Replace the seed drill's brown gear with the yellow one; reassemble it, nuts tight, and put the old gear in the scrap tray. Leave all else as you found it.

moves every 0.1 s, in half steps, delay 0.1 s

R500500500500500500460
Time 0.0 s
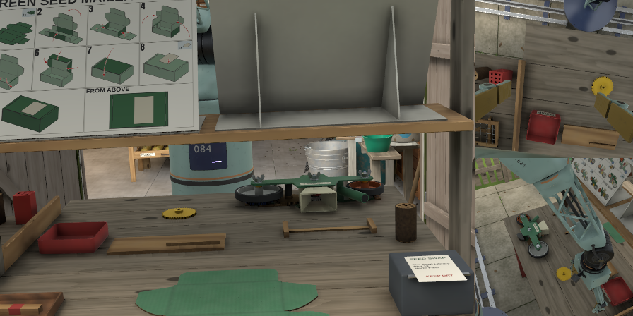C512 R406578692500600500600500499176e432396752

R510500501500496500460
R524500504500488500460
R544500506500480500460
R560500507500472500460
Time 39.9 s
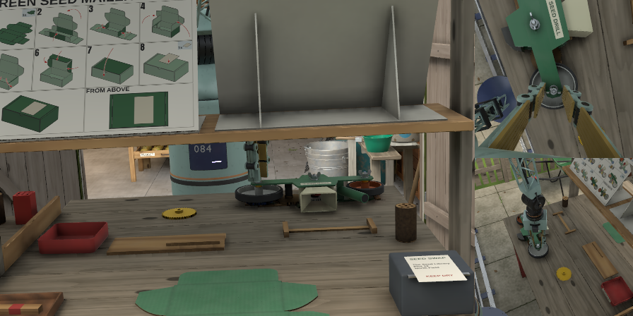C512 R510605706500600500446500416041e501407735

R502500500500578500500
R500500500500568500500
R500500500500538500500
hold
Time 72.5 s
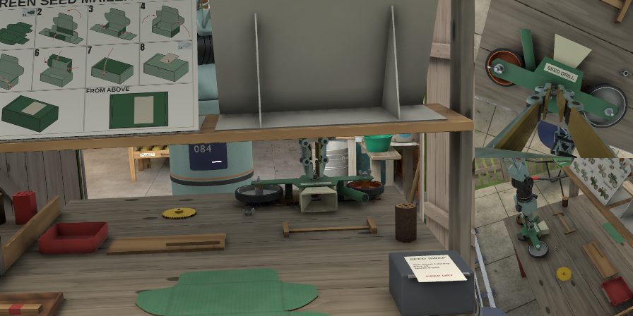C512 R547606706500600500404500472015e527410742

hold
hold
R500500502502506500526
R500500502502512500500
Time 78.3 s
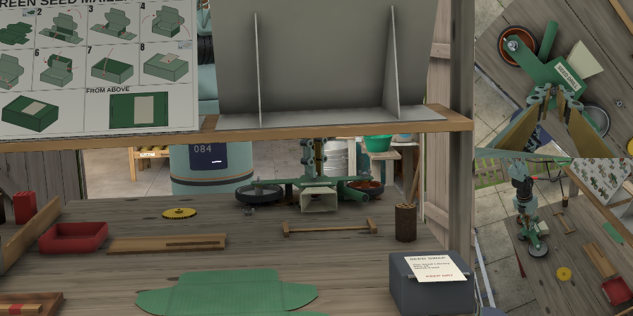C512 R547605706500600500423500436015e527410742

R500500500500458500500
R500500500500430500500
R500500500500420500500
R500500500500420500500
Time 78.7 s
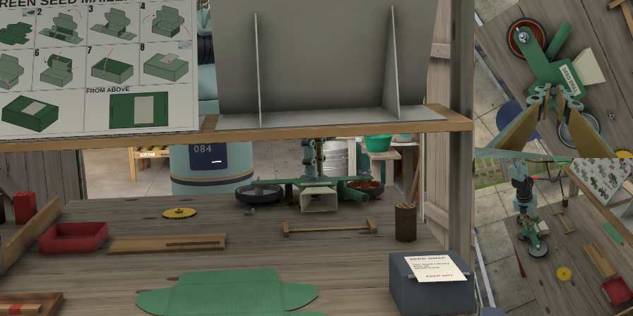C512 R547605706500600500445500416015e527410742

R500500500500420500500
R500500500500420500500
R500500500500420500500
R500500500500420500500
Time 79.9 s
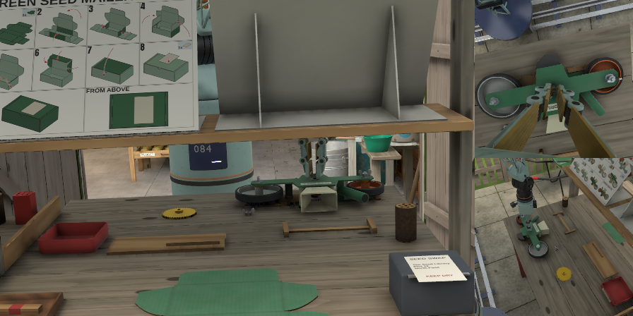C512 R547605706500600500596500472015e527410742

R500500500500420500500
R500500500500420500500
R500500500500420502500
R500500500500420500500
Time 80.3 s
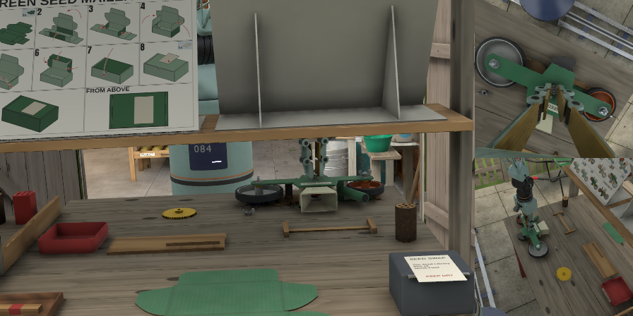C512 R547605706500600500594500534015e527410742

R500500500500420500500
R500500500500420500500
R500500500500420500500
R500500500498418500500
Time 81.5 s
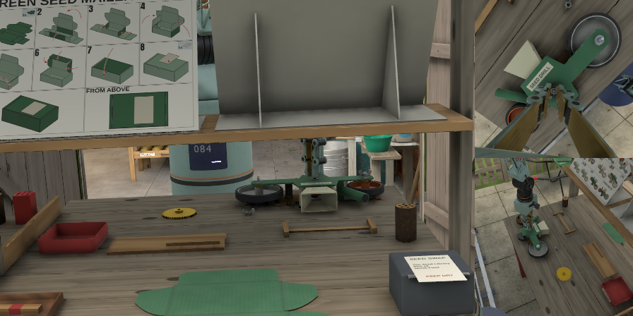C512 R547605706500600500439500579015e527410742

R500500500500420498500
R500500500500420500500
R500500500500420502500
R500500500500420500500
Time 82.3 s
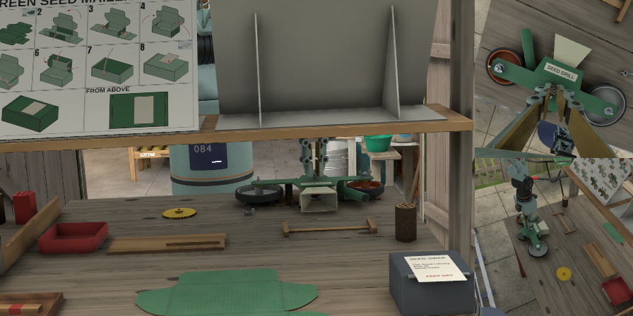C512 R547605706499600500404499471015e527410742

hold
R500500500500506500526
R500500500500514500500
R500500500500526500500
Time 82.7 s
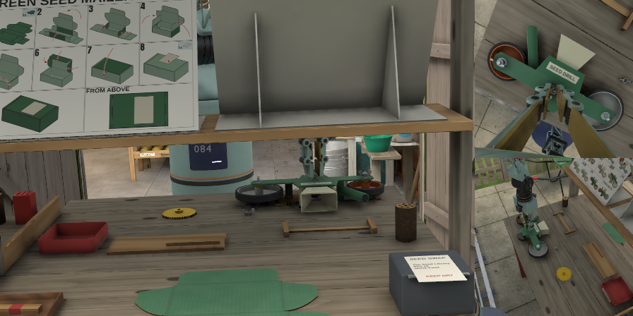C512 R547605706500600500406500467015e527410742

R500500500500538500500
R498500500500556500500
R500500500500572500500
R500500500500578500500
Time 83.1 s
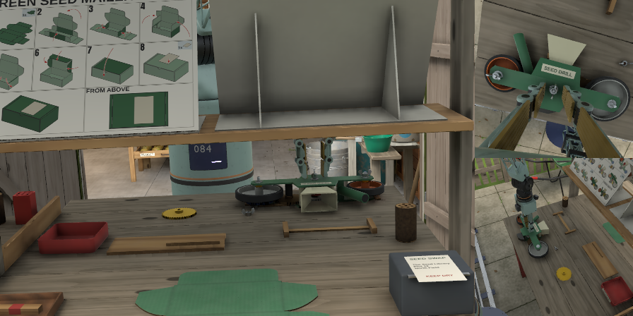C512 R547605706500600500400500504041e527410742

R500500500500578500500
R502500500500578500500
R500500500500578500500
R500500500500578500500
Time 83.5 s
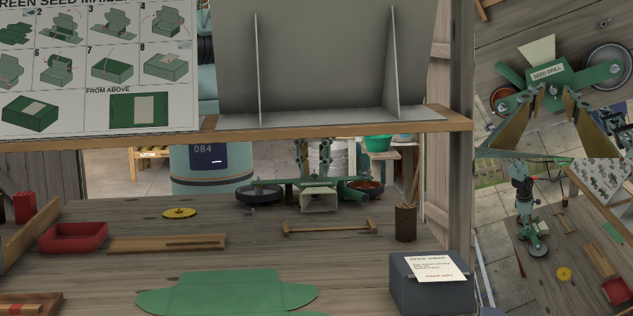C512 R547605706500600500420500560041e527410742

R500500500500578500500
R500500500500576500500
R500500500500576500500
R500500500500578500500
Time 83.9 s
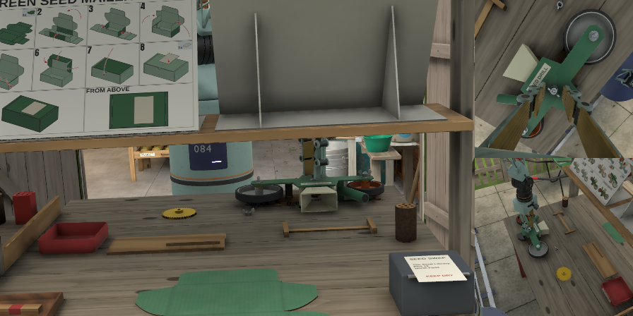C512 R547605706500600500468500595041e527410742

R500500500500578500500
R500500500500578500500
R500500500500578500500
R500500500500578500500
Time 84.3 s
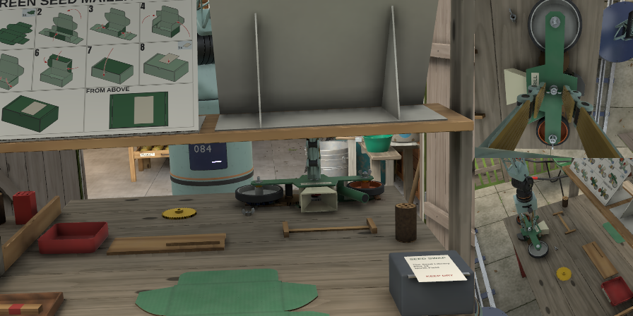C512 R547605706500600500521500598041e527410742

R500500500500578500500
R500500500500578500500
R500500500500576498500
R500500500500576498500
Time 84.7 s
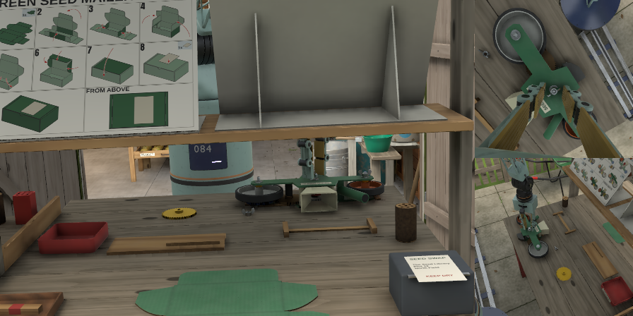C512 R547605706500600500573500568041e527410742

R500500500500578500500
R500500500500578500500
R500500500500578500500
R500500500500578500500
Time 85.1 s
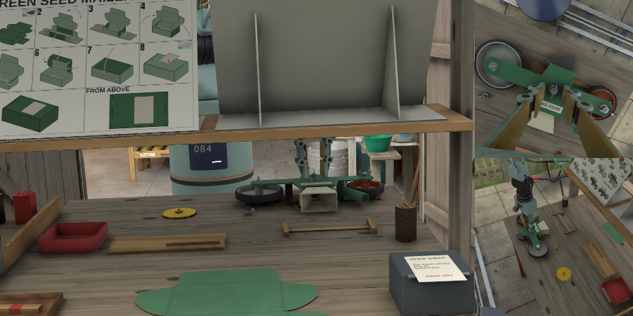C512 R547605706500600500599500515041e527410742

R502500500500576500500
R500500500500578500500
R500500500500578500500
R500500500500578500500
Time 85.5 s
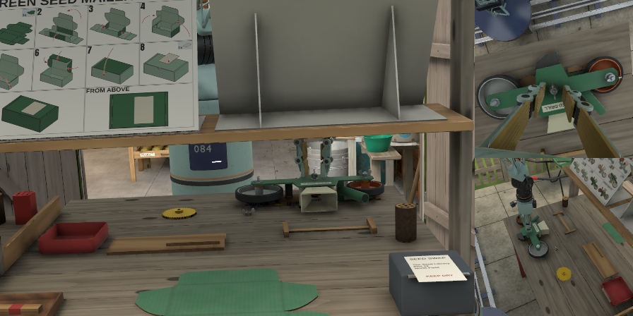C512 R547605706500600500590500456041e527410742

R500500500500576500500
R500500500500576500500
R500500500500578498500
R500500500500578498500
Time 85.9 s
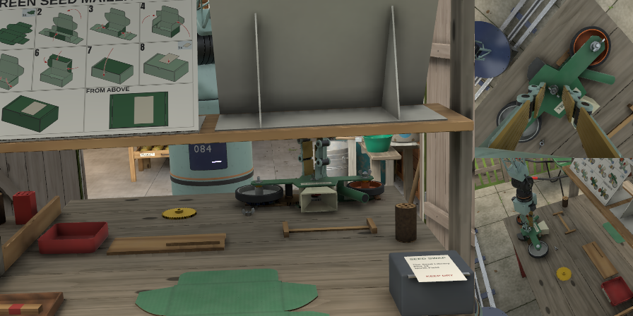C512 R547605706500600500549500413041e527410742

R500500500500578500500
R500500500500578500500
R500500500500576500500
R500500500500576500500
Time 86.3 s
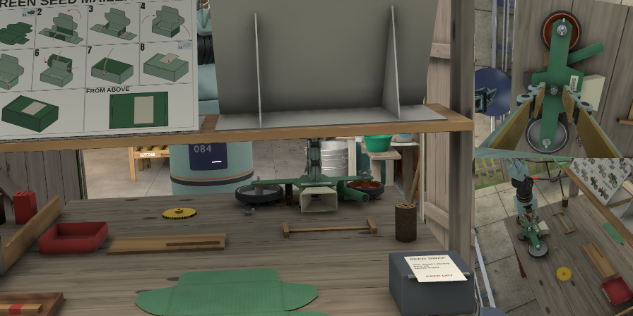C512 R547605706500600500483500401041e527410742

R500500500500578500500
R500500500500578500500
R500500500500568500500
R500500500500538500500
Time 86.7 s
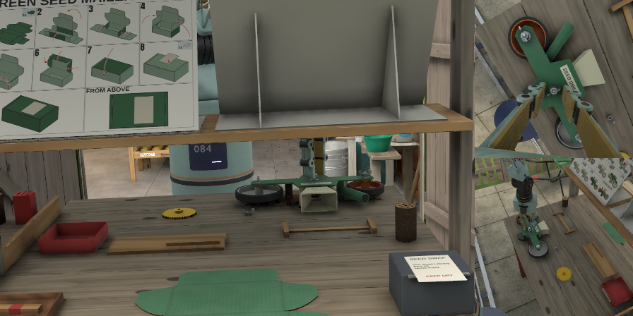C512 R547605706500600500436500423041e527410742

hold
R500500500
hold
R500500500500500500460
R500500500
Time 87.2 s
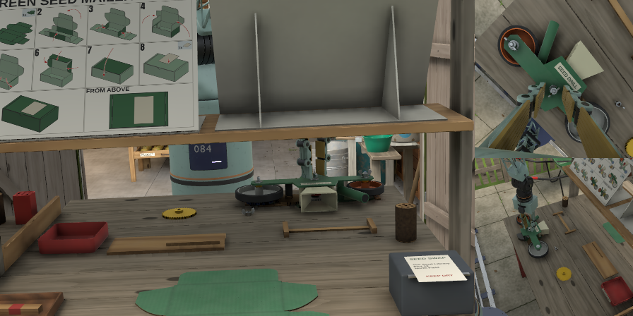C512 R547605706500600500424500435041e527410742

hold
hold
hold
hold
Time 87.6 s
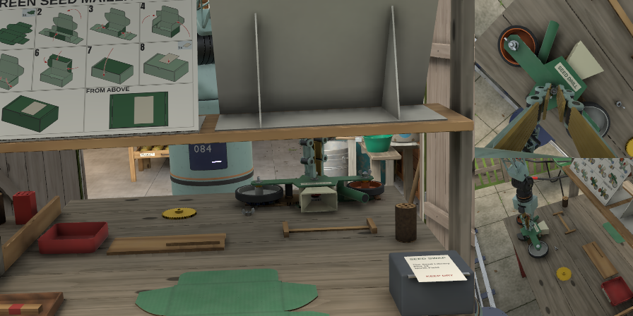C512 R547605706500600500424500435015e527410742

R500500500500490500500
R500500500500458500500
R500500500500430500500
R500500500500422500500
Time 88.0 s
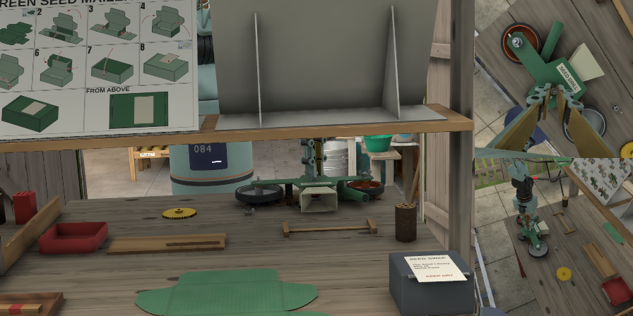C512 R547605706500600500434500425015e527410742

R500500500500422500500
R500500500500420500500
R500500500500420500500
R500500500500420500500
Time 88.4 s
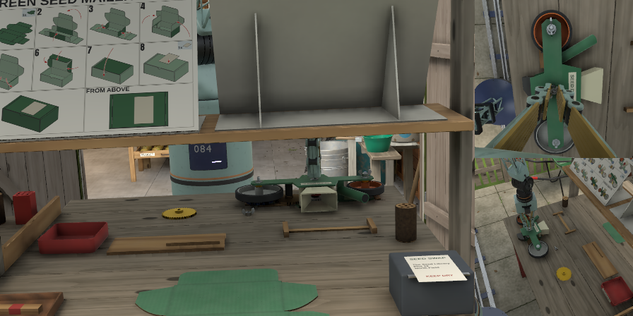C512 R547605706500600500489500401015e527410742

R500500500500422500500
R500500500500420500500
R500500500500420500500
R500500500500422500500
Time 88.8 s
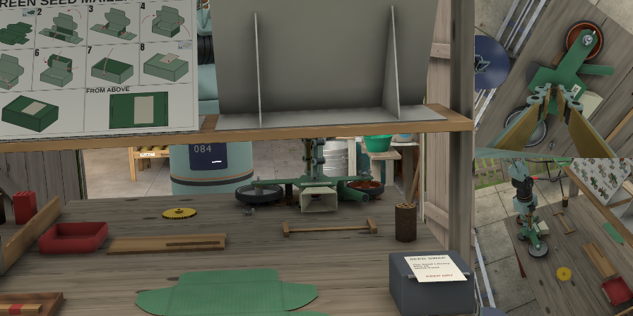C512 R547605706500600500548500413015e527410742

R500500500498420502500
R500500500500420502500
R500500500502422498500
R500500500502420498500
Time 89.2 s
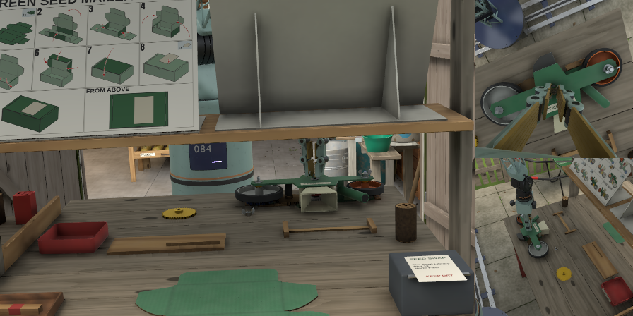C512 R547605706500600500593500463015e527410742

R500500500498420502500
R500500500498420502500
R500500500500420500500
R500500500502422498500
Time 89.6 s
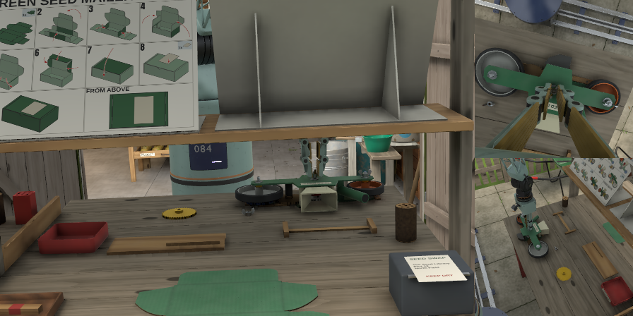C512 R548605706499600499599501517015e527410742

R500500500500422500500
R498500500500420500500
R500500500500422500500
R500500500500422500500
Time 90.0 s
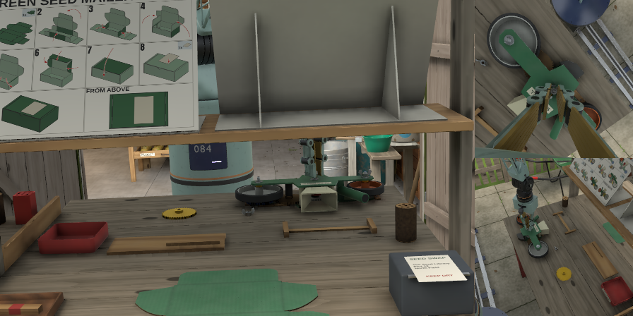C512 R547605706500600500571500570015e527410742

R500500500500420500500
R500500500498420500500
R500500500500420500500
R500500500500422500500
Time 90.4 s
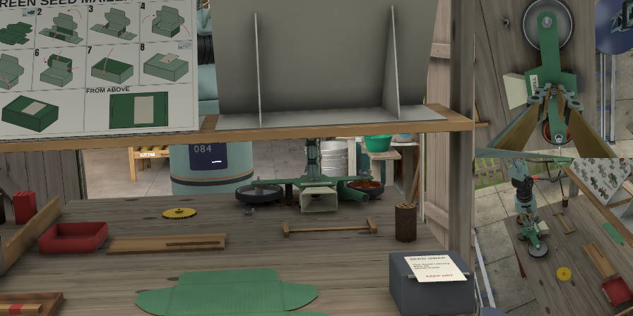C512 R548605706500600500517500599015e527410742

R500500500498422500500
R500500500498422500500
R500500500500420500500
R500500500500420500500
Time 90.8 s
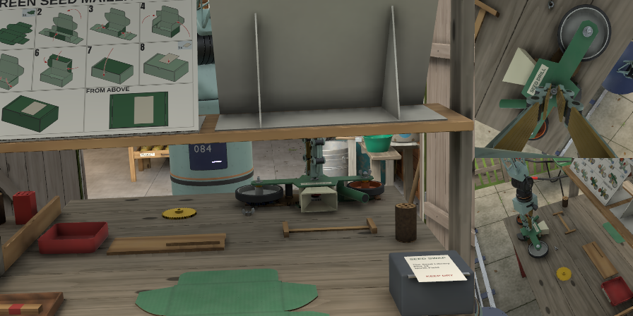C512 R547605706500600500451500587015e527410742

R500500500500428500500
R500496500500454500500
R500492500500476500500
R498490500500478500500
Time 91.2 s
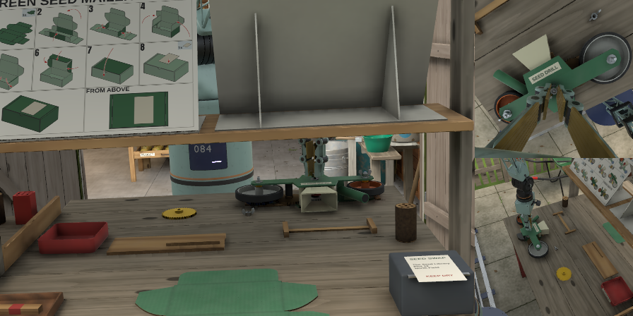C512 R548605706500600500419500559015e527410742

R500490500500478500500
R500492500500482500500
R500494500500486502500
hold
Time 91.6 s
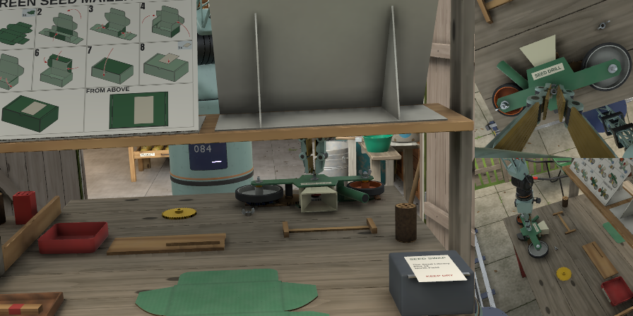C512 R547603706501600500411501546015e526408744

hold
hold
R493490491500504500500
R483482482500510500500
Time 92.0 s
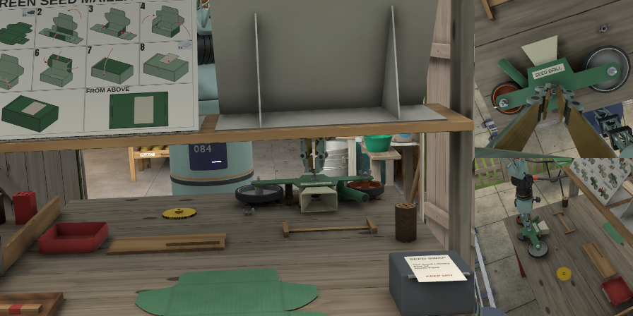C512 R547602706500600500410500543015e526408744

R469484469500518498500
R456490454500526500500
R447494445500532500500
R443498441500534500500
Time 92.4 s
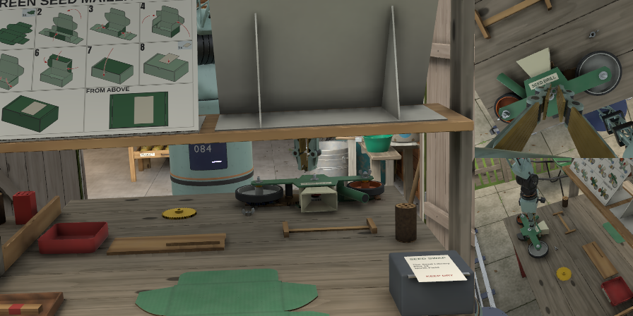C512 R541599699500600500416500555015e520407742

R441508439498534502500
R443516443498532502500
R452530452498528502500
R461544462498522504500
